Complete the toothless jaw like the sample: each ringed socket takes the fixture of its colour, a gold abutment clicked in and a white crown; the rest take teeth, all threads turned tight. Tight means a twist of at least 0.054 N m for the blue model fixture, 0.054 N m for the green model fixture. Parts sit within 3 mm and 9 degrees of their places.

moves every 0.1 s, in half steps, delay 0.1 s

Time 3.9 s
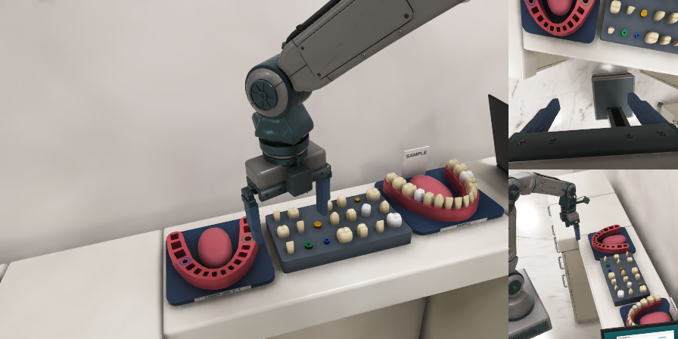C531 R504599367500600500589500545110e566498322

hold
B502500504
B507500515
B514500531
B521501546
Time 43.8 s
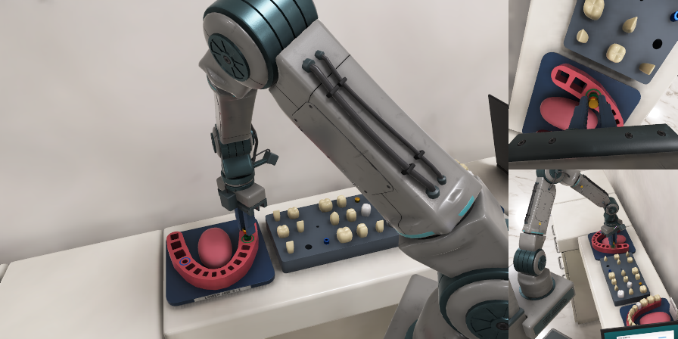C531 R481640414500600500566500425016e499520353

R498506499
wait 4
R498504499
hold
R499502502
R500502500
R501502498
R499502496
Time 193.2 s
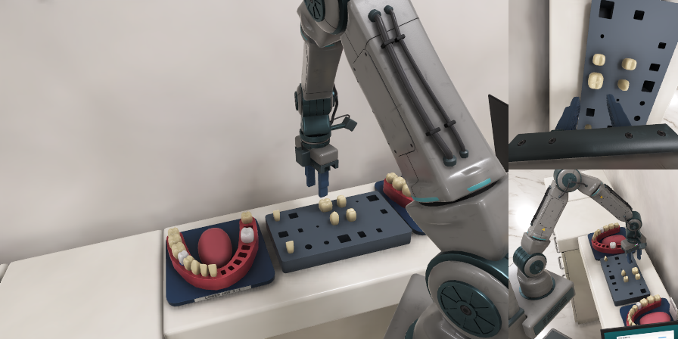C531 R525633438500600500537500407043e526513373

R512502501
hold
hold
R498500499500500500500
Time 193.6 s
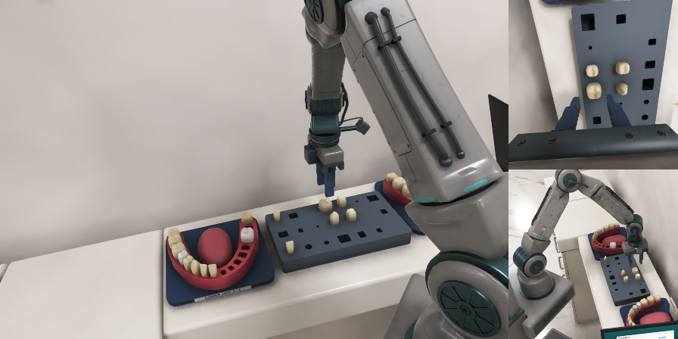C531 R529634438500600500521500402043e526514374

R498512499
R501536498
R501550498
R500546500
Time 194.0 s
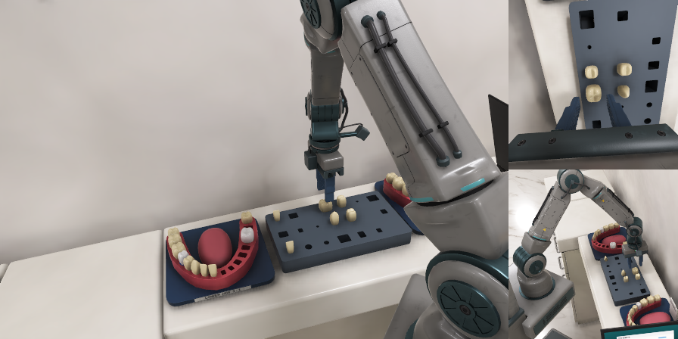C531 R529639438500600500520500402043e526515376

R500536500
R500526500
R500518500
R500510500
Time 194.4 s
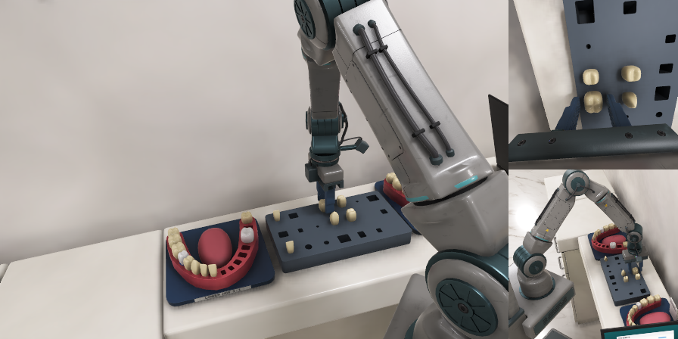C531 R529646438500600500521500402043e524519381

hold
hold
R500500500500500500460
R500500500500500500460
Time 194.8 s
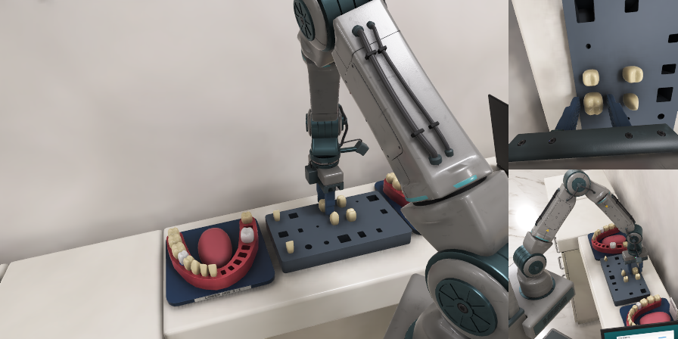C531 R529647438500600500521500402043e524520381

R500500500500500500470
hold
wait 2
R500480500
R500458500
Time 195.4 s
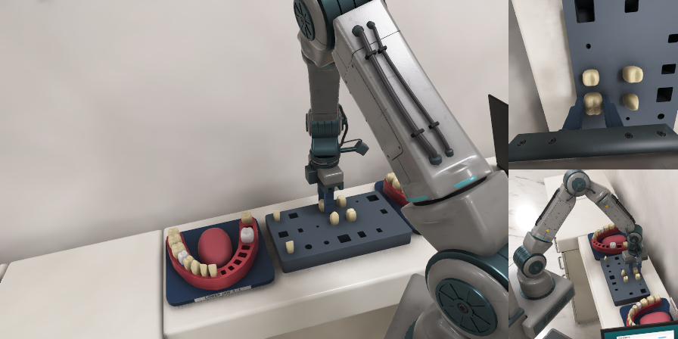C531 R529647438500600500521500402029e524520381

R501438498
R495426497500496500500
R470426490500478500500
R441438480499454498500
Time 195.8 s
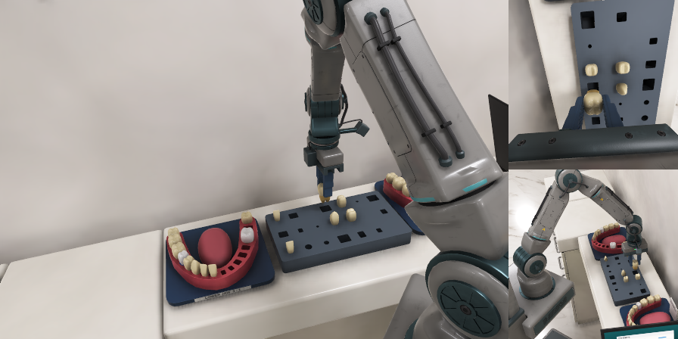C531 R527632438499600501524501403029e526514374

R411466470499434498500
R391490465500422500500
R384500463500414500500
R386500463500412500500
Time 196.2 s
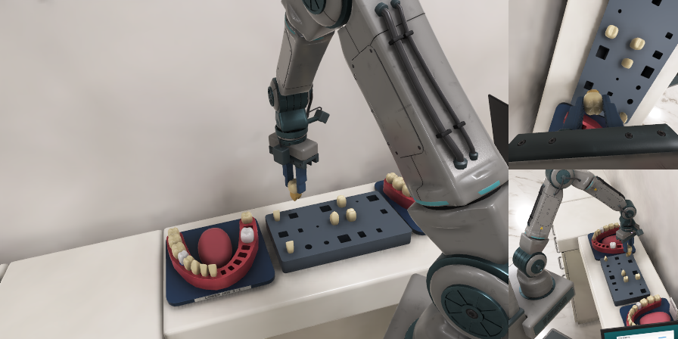C531 R507626431500600500569500428029e524510366

R393500465500414500500
R407500469500418500500
R428502475500428500500
R451504483499444502500
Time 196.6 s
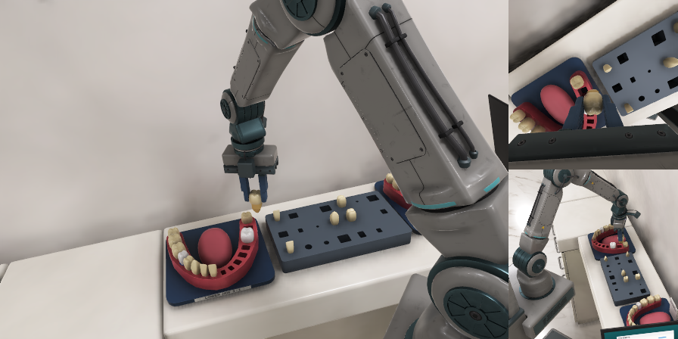C531 R485626424500600500599500484029e519511364

R475502493499468502500
R492500498
hold
hold
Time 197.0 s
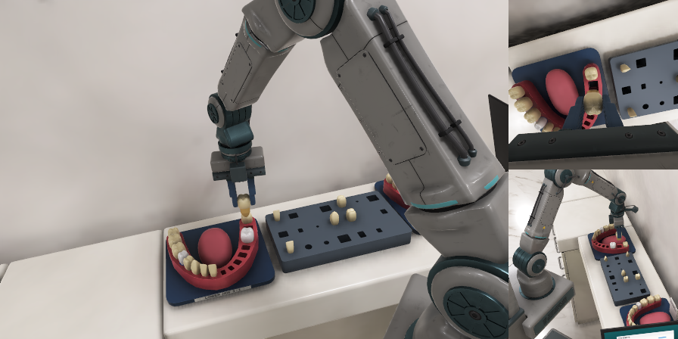C531 R480627422500600500600500504029e518512365

R500520500
R500542500
R500554500
R500552500
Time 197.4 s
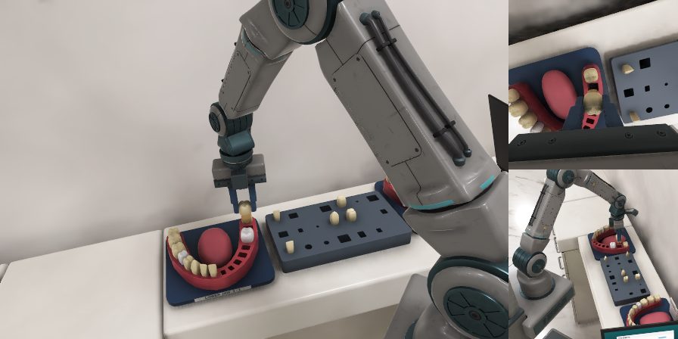C531 R480633422500600500600500504029e517514367

R500548500
R500542500
R500530500
R502520501
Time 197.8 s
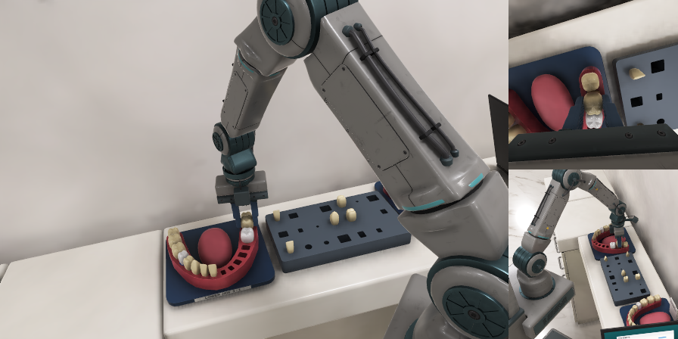C531 R480643422500600500600500504029e513519371

hold
R500502500
R500502500
hold
R500502500500500500510
R500502500500500500507
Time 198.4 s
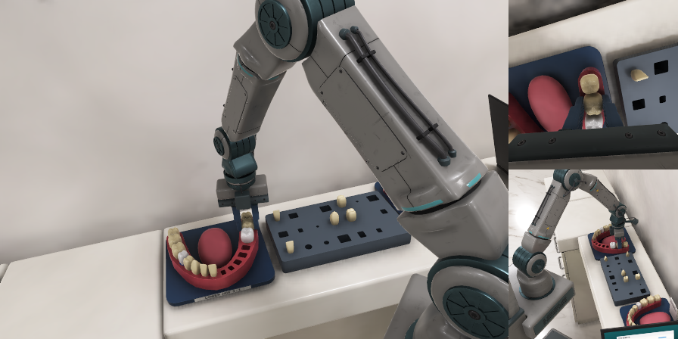C531 R480644422500600500600500504029e512520372

hold
hold
R500498500
R500488500
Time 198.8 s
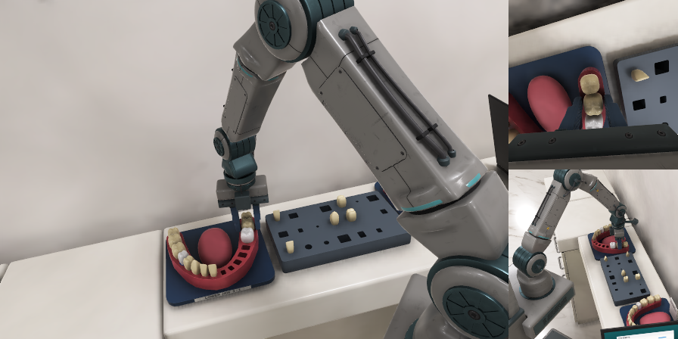C531 R480645422500600500600500504036e512520372

R500474500
R500460500
R504454501500502500500
R529458501500518500500
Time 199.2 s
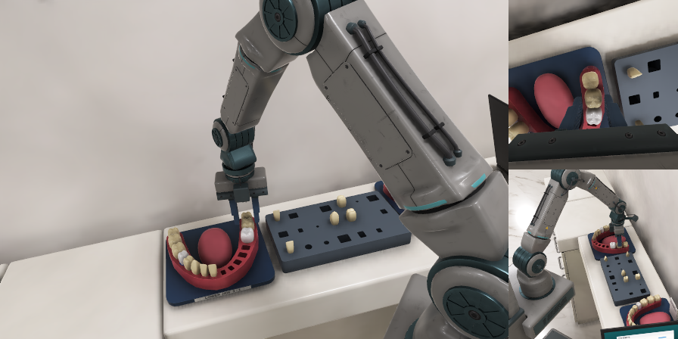C531 R480638422500600500600500504036e514517370

R557468503500536500500
R590482505500552500500
R610494507498562499500
R618500509498570499500
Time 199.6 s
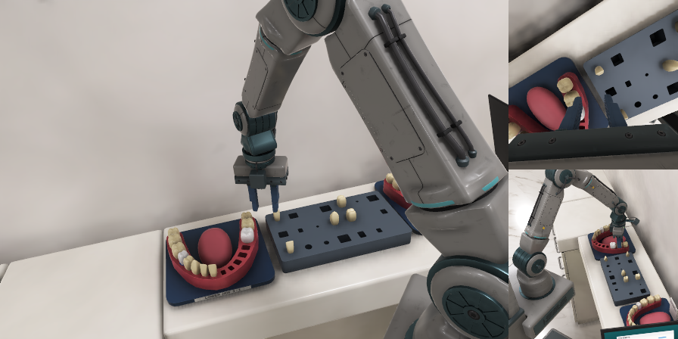C531 R495633423500600500596500473036e520512366

R620500509500574500500
R620500507500574500500
R618500507500574500500
R608500508500570500500
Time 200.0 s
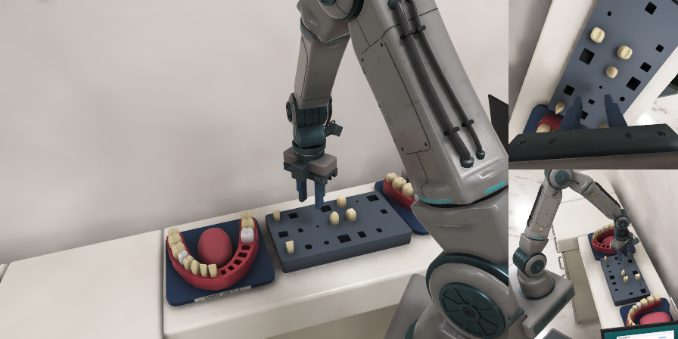C531 R521633425500600500567500426036e528508366

R594502506500564500500
R571506505500556500500
R549508503500544500500
R525504500501526498500
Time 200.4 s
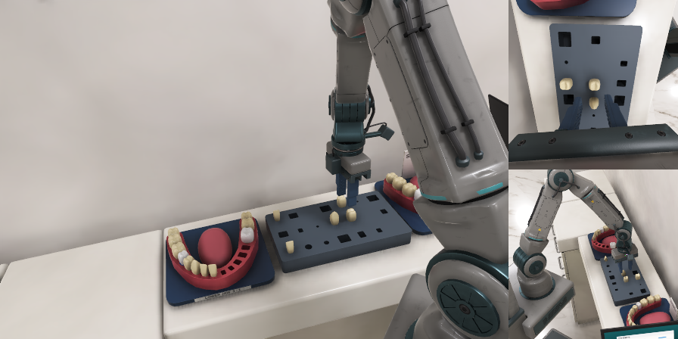C531 R540633426499600500527500404036e533507368

R508500500
hold
hold
R500524500
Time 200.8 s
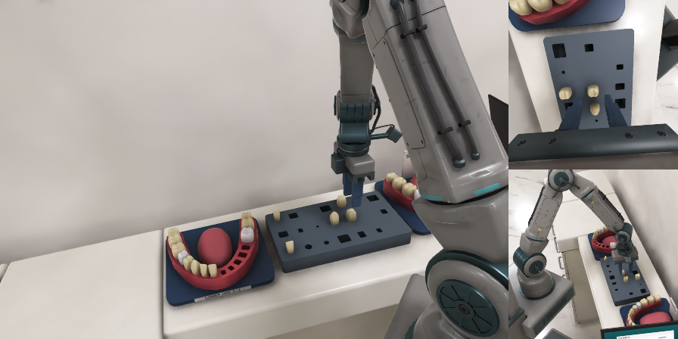C531 R542634426500600500520500402036e533508368

R500546500
R499550502
R500542500
R498532499
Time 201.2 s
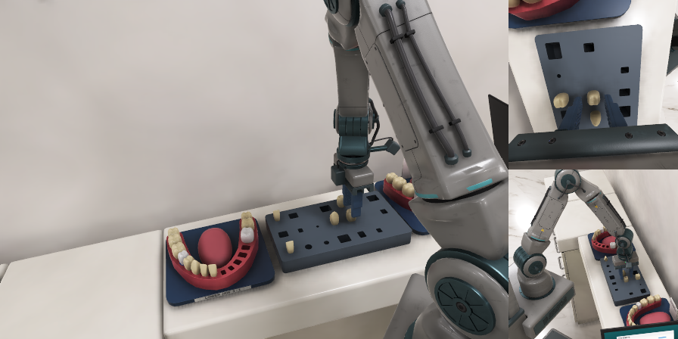C531 R542642426500600500520500402036e531511374

R500522500
R500512500
R501508498
hold
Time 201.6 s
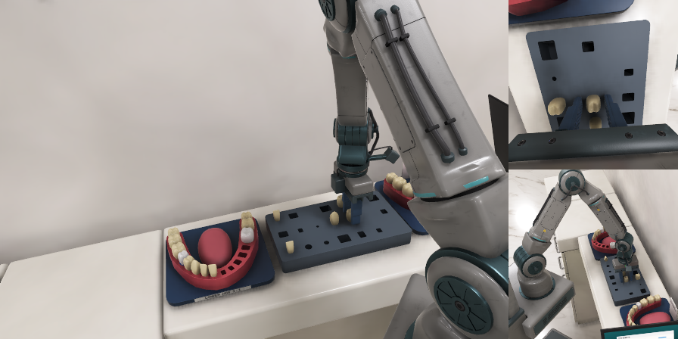C531 R542647426500600500520500402036e531514377

hold
R500498500500500500465
hold
hold
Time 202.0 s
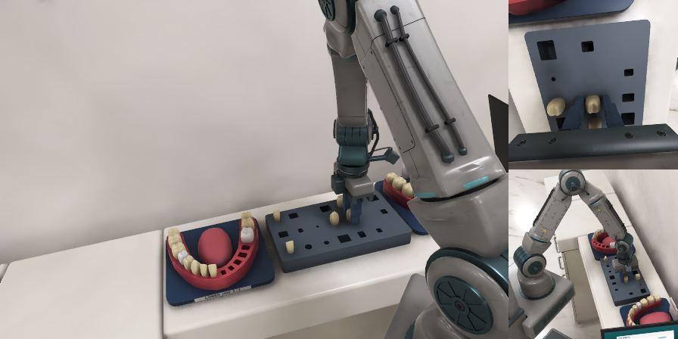C531 R542647426500600500520500402022e531514378

hold
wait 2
R500480500
R500458500
R501438498
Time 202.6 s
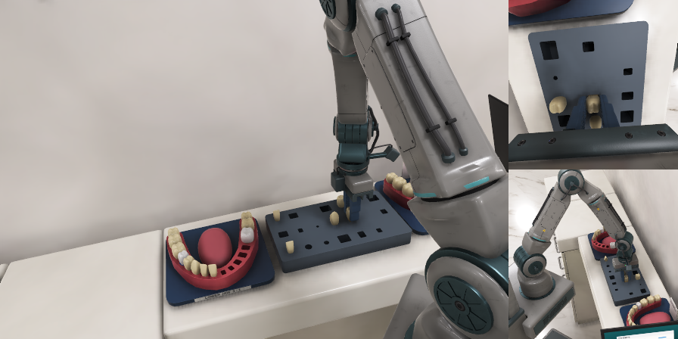C531 R542644426500600500520500402021e531513376

R494428498498496499500e517464451
R469428492498484499500e513466445
R439438482500470500500
R409466469500458500500
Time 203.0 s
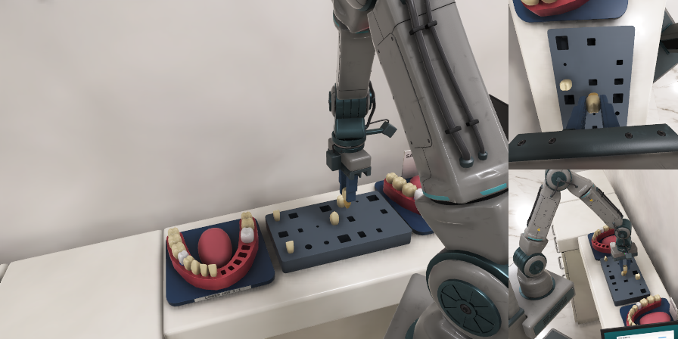C531 R537629425500600500528500404021e534506366

R389490464500450500500
R381500464498446499500
R379500464500442500500
R382500462499440502500
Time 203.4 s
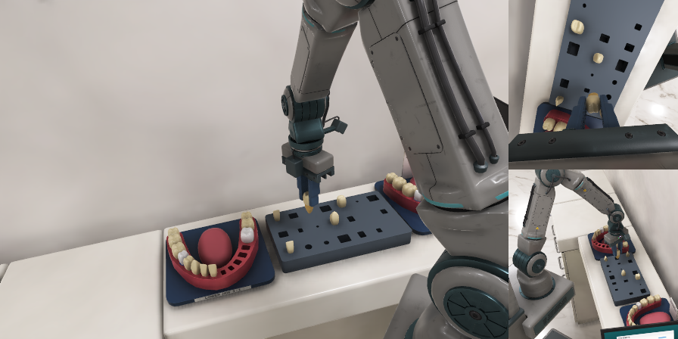C531 R513626417501600500563500422021e529504358

R384500463499440502500
R391500465500442500500
R402500470500446500500
R426502476500456500500
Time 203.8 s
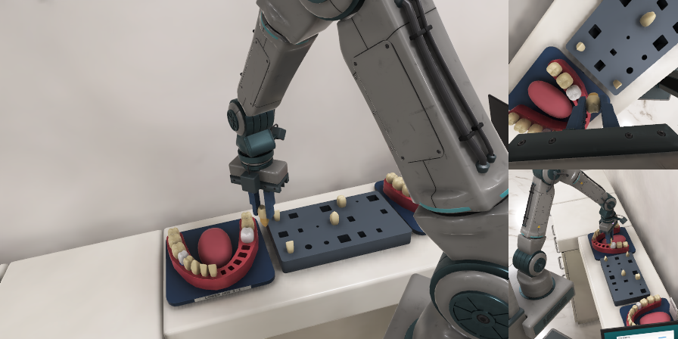C531 R488626409500600500590500457021e522506355

R450504485500464500500
R473502493499480502500
R492500498499494502500
hold
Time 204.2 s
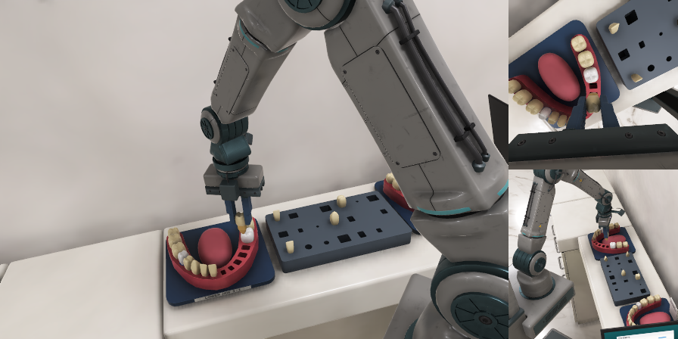C531 R479627407500600500597500478021e518508355

hold
R500522500
R499542502
R499552502
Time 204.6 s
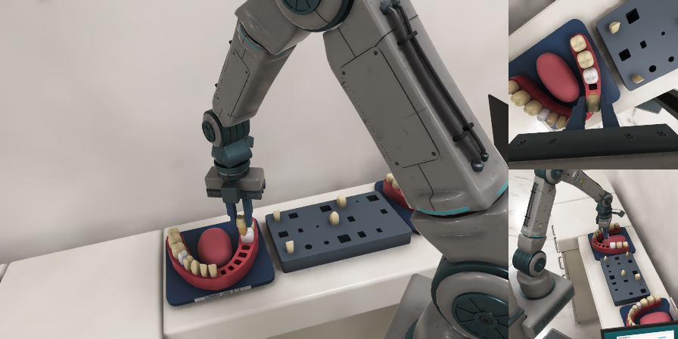C531 R479630407500600500597500478021e518508356

R500552500
R500548500
R499542502
R500530500
